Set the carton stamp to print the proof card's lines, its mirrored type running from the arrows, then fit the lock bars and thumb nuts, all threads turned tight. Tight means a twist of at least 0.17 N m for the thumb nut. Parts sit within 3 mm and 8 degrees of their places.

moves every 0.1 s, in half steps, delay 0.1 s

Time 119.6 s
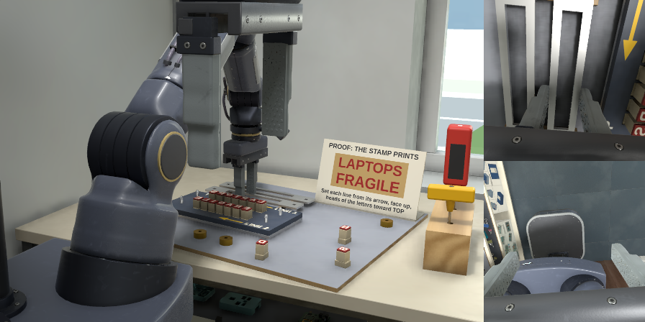C514 R501524362500600500458500409110e425468344 L502600584500600500445500417035e494495521

L492440485
L479450454
L466472419
L462490408
L466500422
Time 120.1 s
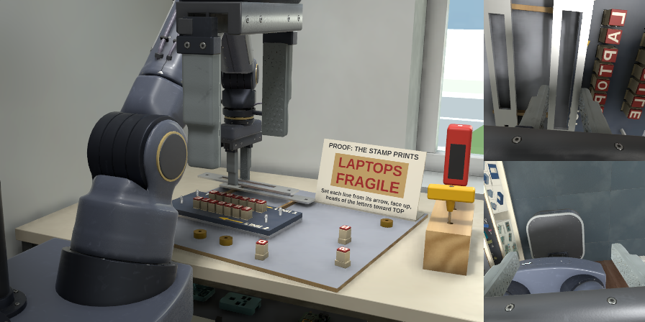C514 R501524362500600500458500409110e425468344 L498590572501600500445501417035e490485512

L478510448
L489514475
L496510492
L497504497
hold
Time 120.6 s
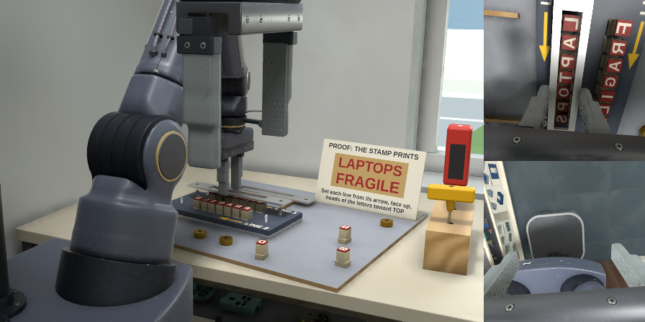C514 R501524362500600500458500409110e425468344 L494593563500600500444500417035e487480507

hold
L498498499
L498500499
L498502499
L498506499
L497508500
L497510500
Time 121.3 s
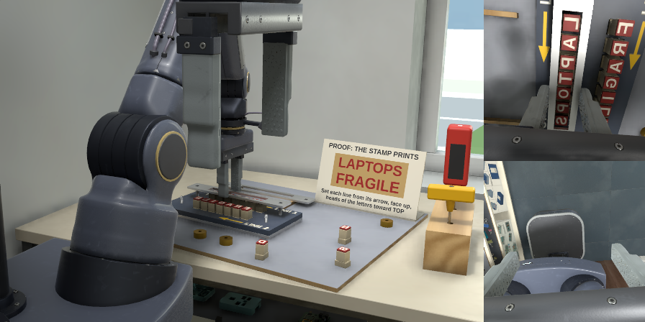C514 R501524362500600500458500409110e425468344 L494594563500600500445500417035e487480507

L498510499
L498510499
L498508499
L498508499
L498508499
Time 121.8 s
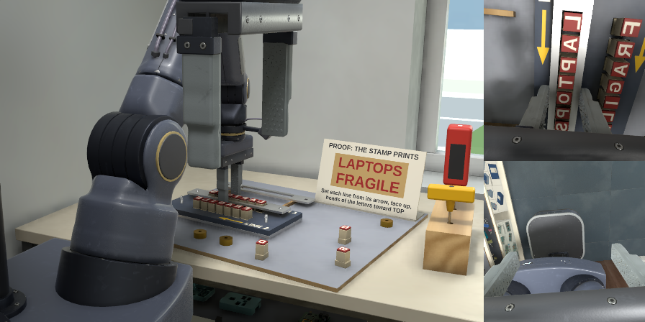C514 R501524362500600500458500409110e425468344 L494597563500600500445500417035e488482509

L498510499
L498508499
L498504499
hold
hold
L498500499502500501510
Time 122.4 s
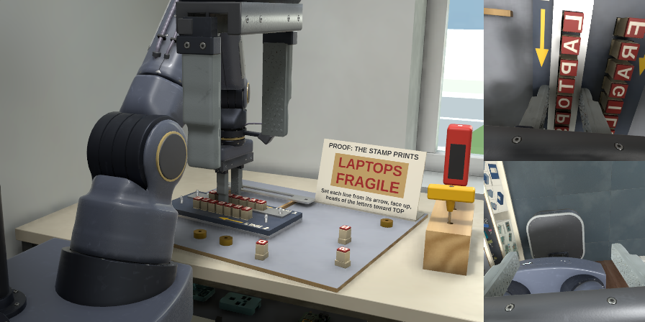C514 R501524362500600500458500409110e425468344 L494599563500600500444500417035e489483510

L498500499502500501508
L498500499500500500500
hold
L498494499
L498484499
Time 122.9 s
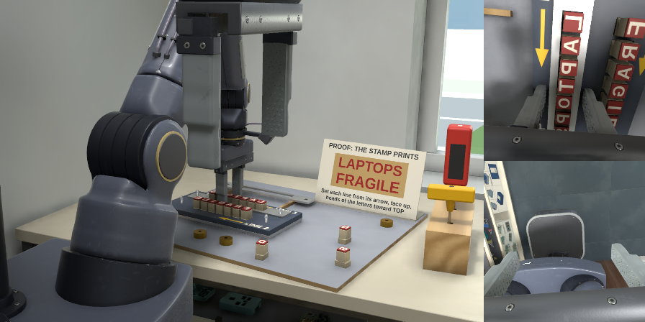C514 R501524362500600500458500409110e425468344 L494599563500600500444500417043e489483510

L500468503
L504452511
L514452536
L532470568
L545492590
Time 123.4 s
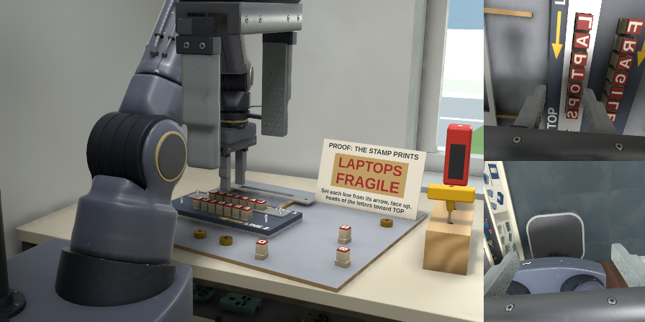C514 R501524362500600500458500409110e425468344 L496590568500600500444500417043e488481507

L548500598
L543500588
L536500575
L528500557
L518500538
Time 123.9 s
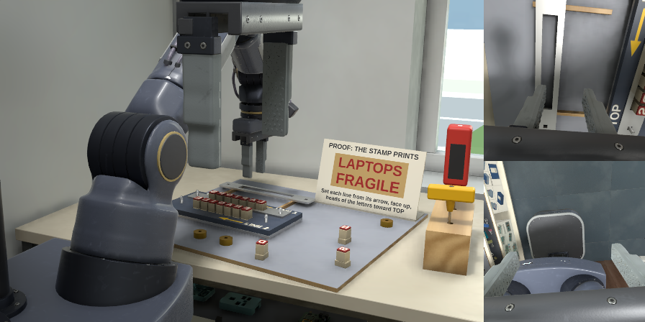C514 R501524362500600500458500409110e425468344 L508590591500600500445499417043e494495521

L509498521
hold
hold
hold
L498510499500500500503
L500524500
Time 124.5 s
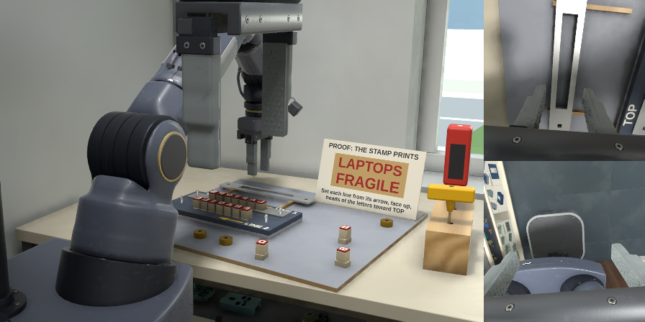C514 R501524362500600500458500409110e425468344 L510590595500600500444500417043e495500524

L500538500
L498542499
L497540497
L498530499501500498480
L498516499
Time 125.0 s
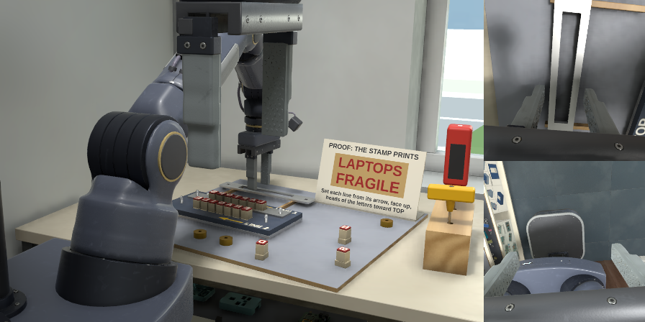C514 R501524362500600500458500409110e425468344 L510599595500600500445500417046e496504527

L498506499
L498500499
hold
hold
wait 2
L498488499
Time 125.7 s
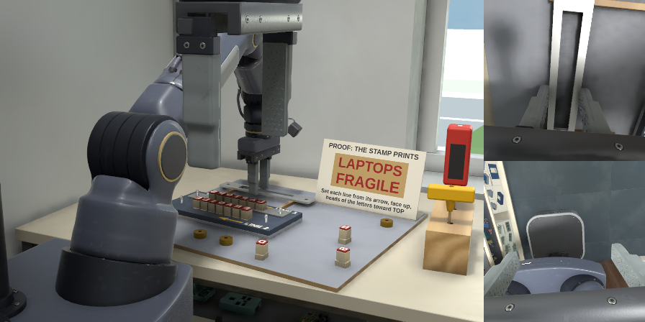C514 R501524362500600500458500409110e425468344 L510601595500600500445500417035e496505527

L497474497
L495450496
L490438484
L473448451
L454470417
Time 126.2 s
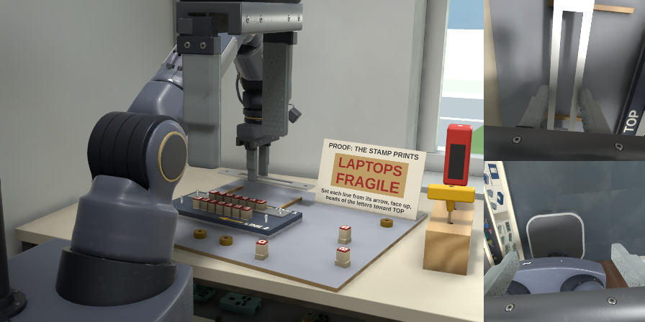C514 R501524362500600500458500409110e425468344 L509592592500600500444501417035e495500524

L443488397
L441496393
L438500390
L441498393
L446500405
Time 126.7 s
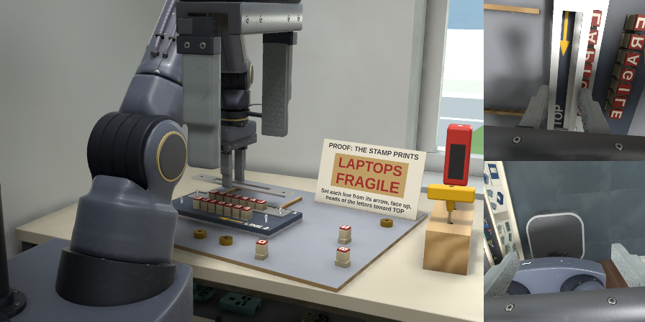C514 R501524362500600500458500409110e425468344 L494590566501600501444501417035e488481508

L455502420
L470510449
L485516474499500502500
L494512492
L497504497
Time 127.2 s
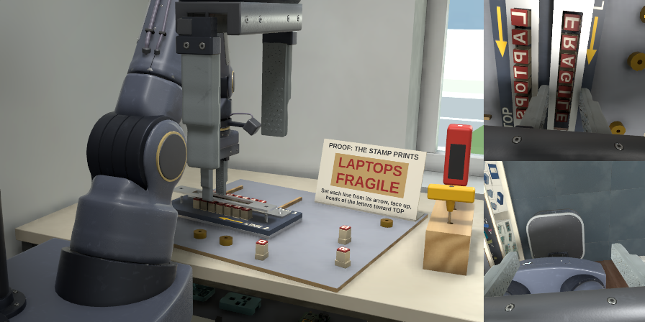C514 R501524362500600500458500409110e425468344 L486592552500600500444500417035e483475500

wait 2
L500500500
L500502500
L500504500
L498508499
L498510499
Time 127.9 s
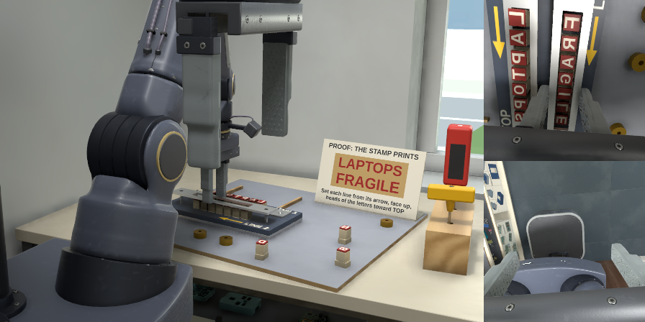C514 R501524362500600500458500409110e425468344 L486593552500600500444500417035e483475501

L498510499
L498508499
L498508499
L498508499
L498510499
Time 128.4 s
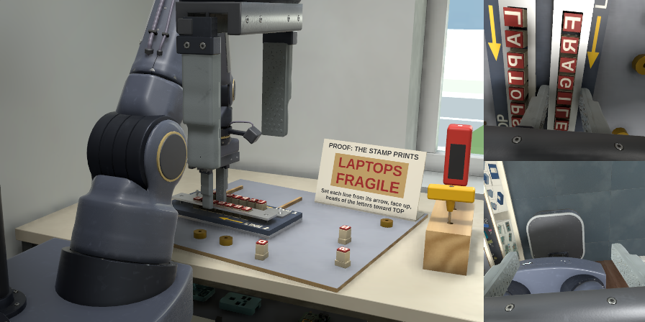C514 R501524362500600500458500409110e425468344 L486596552500600500444500417035e484477503

L498510499
L498510499
L498506499
hold
hold
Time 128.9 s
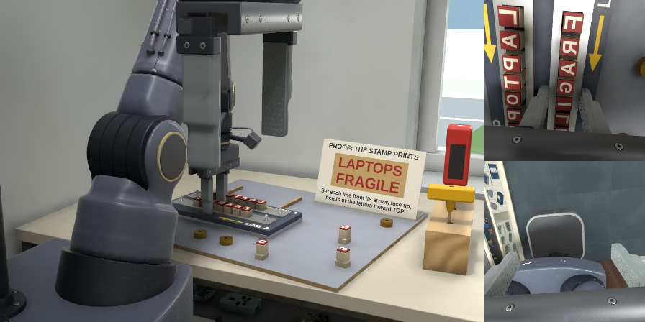C514 R501524362500600500458500409110e425468344 L486599552500600500444500417035e485478504

L498500499500500500510
L498500499500500500508
hold
hold
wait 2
L498496499500494500500
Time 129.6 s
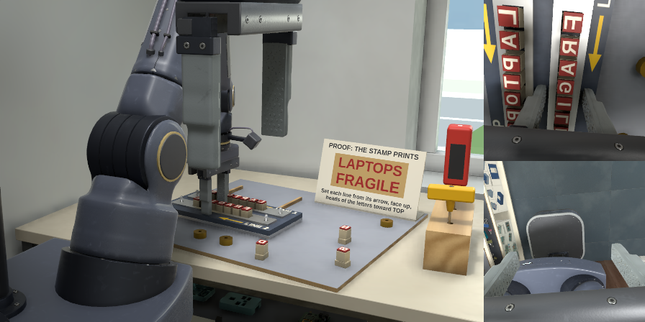C514 R501524362500600500458500409110e425468344 L486599552500600500444500417043e485478504

L498488499500484500500
L498474499500464500500
L497458497500442500500
L494458479500420500493
L487474450500404500500
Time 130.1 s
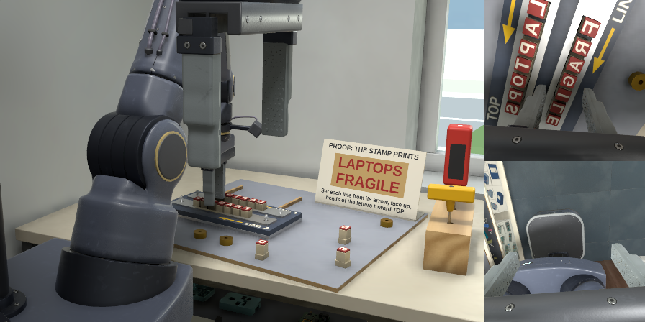C514 R501524362500600500458500409110e425468344 L486593551500600500473500404043e484476501

L484490426500392500500
L480498418500388500500
L482500419500392500500
L484502429500406500500
L487502444498426499500
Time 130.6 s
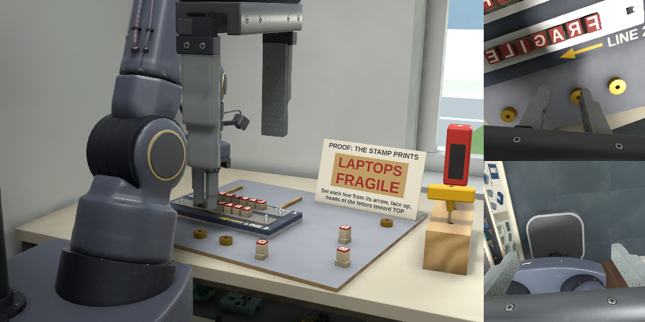C514 R501524362500600500458500409110e425468344 L482591533500600500562501422036e477469489

L491500464498450499500
L494500482500474500500
L496500492
hold
hold
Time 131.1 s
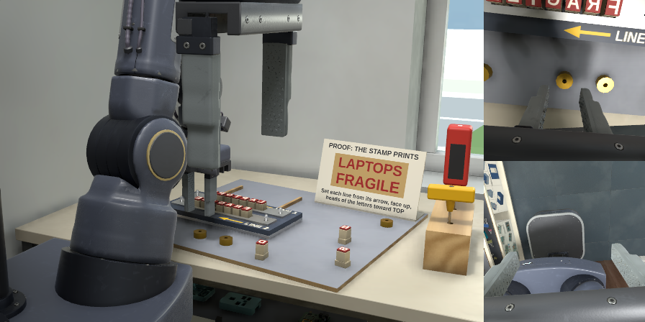C514 R501524362500600500458500409110e425468344 L481591526500600500584500445036e473467484

hold
hold
L500500500
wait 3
L500510500
L500524500
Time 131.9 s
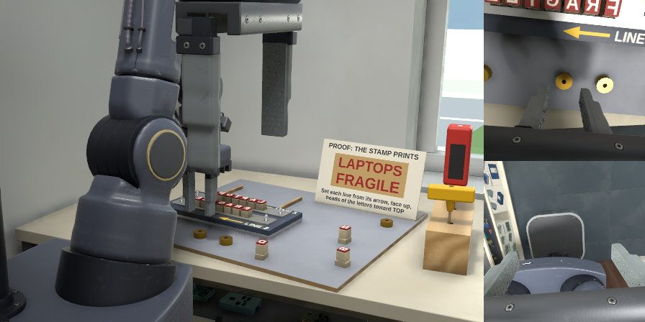C514 R501524362500600500458500409110e425468344 L481592526500600500583500445036e473467485

L497538500
L497544500500498500500
L497540500
L498528499500500500477
L498516499
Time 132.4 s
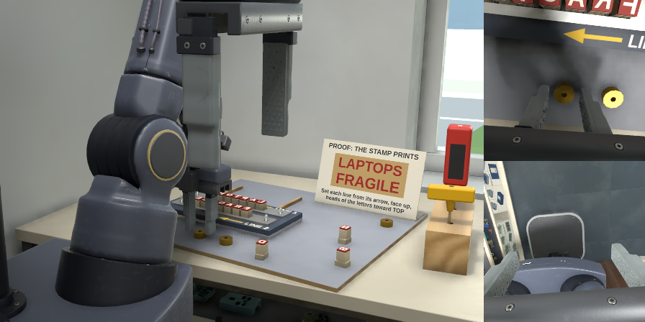C514 R501524362500600500458500409110e425468344 L481601526500600500584500446036e480471493

hold
hold
hold
L498500499
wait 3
L498488499
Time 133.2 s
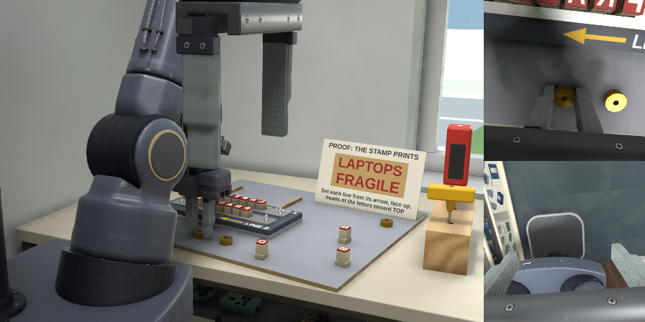C514 R501524362500600500458500409110e425468344 L481603526500600500584500445024e482472495

L500474500
L500452500500498500500
L507438504500490500500
L536448520500460500500
L566468537500428500500
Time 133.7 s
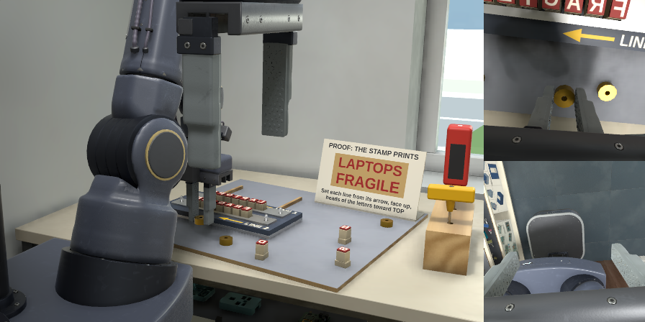C514 R501524362500600500458500409110e425468344 L482594527500600500585500448024e475468487

L591486547498406499500
L598496551498398499500
L604498553500392500500
L601498551500396500500
L586502544501408498500e545526533
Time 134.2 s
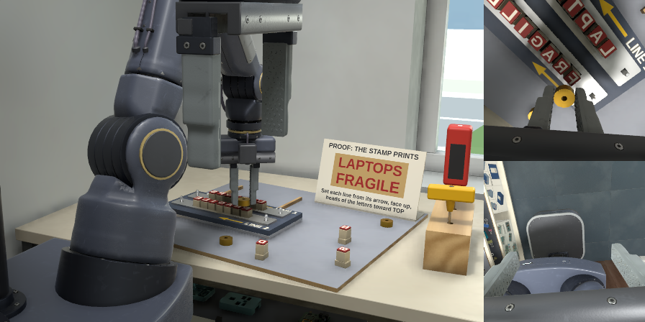C514 R501524362500600500458500409110e425468344 L504590538499600499597501524024e482472493

L568506534501426498500
L540512523501452498500
L518518510501478498500
L502514501
hold
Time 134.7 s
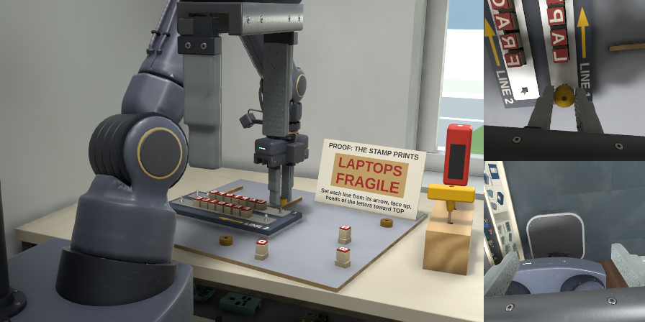C514 R501524362500600500458500409110e425467344 L520593546500600499569501572024e492478500

L497498500500500500500
hold
hold
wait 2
L497498497
L497496497
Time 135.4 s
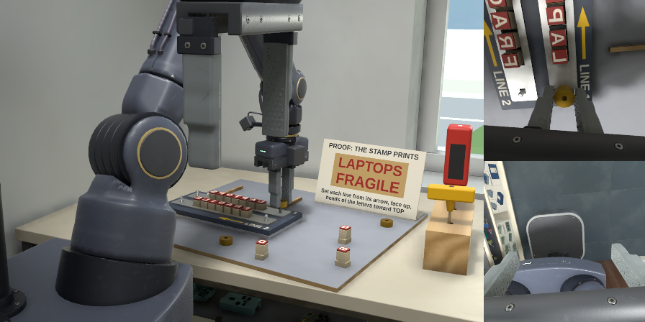C514 R501524362500600500458500409110e425467344 L520594546500600499569501572024e493478500

hold
hold
hold
L498500499500492500500
L497504500500476500500
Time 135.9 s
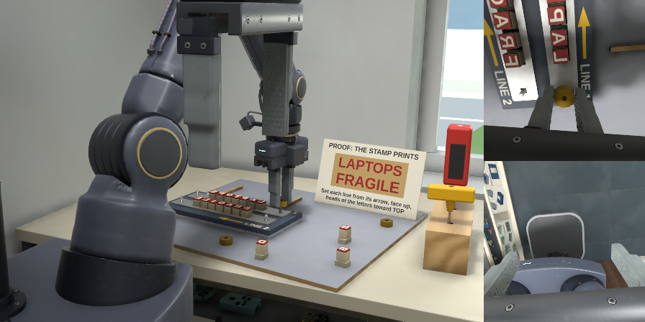C514 R501524362500600500458500409110e425467344 L520593546500600499569501573024e493478500

L497506500500464500500
L496506499500460500500
L497506497500460500500
L498506499500460500500
L498506499501460498500
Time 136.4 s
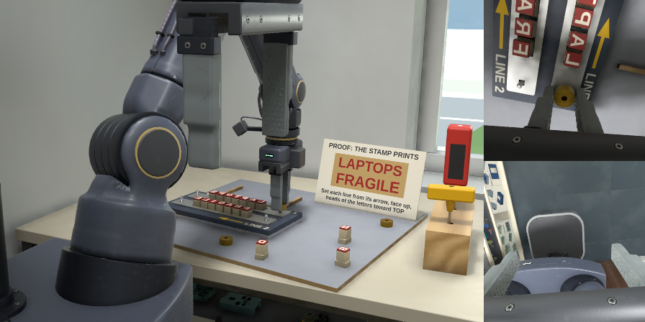C514 R501524362500600500458500409110e425467344 L519595546500600499542501591024e494479500

L498504499501458498500
L498504499500460500500
L498502499500460500500
L498504499500458500500
L497498500500514500500
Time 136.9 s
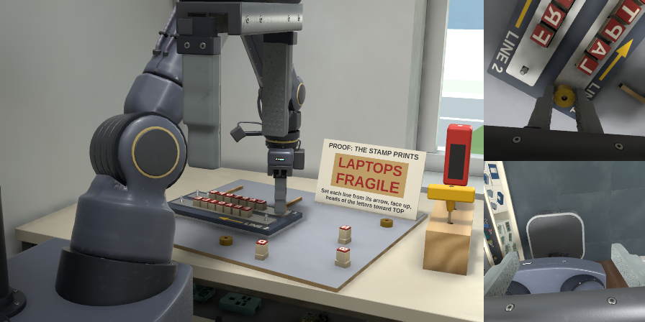C514 R501524362500600500458500409110e425467344 L519597546500600500507500600024e497479499

hold
hold
hold
hold
L497498500500548500500
L497498500500598500500
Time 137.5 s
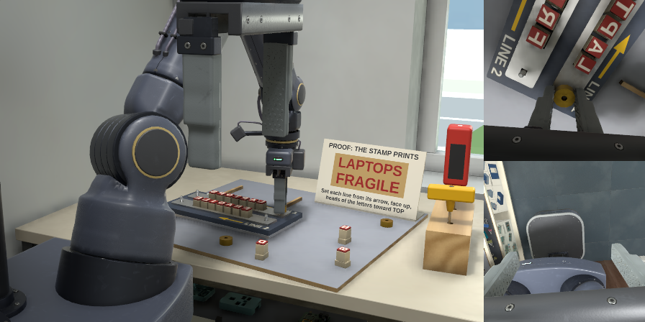C514 R501524362500600500458500409110e425468344 L519597546500600499517501599023e496479499

L497498500500620500500
L497498500500624500500
L497498500498620499500
L497498500498620499500
L497498500500624500500
